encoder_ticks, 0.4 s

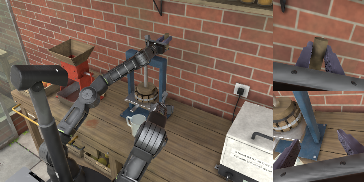R joints -10 12 5 116 108 -6 51, 635 -64 1120, 76 32 -57, 39 -92 1, 87. L joints -6 59 55 34 53 -30 59, 882 63 1418, 100 -3 7, -3 -100 0, 28. Torso joints 581. Camera -348 -608 2038, 65 48 -58, 57 -82 -4
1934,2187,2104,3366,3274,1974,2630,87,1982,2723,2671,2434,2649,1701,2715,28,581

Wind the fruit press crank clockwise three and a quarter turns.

1934,2186,2104,3367,3275,1975,2630,87,2012,2665,2674,2571,2635,1632,2780,0,581
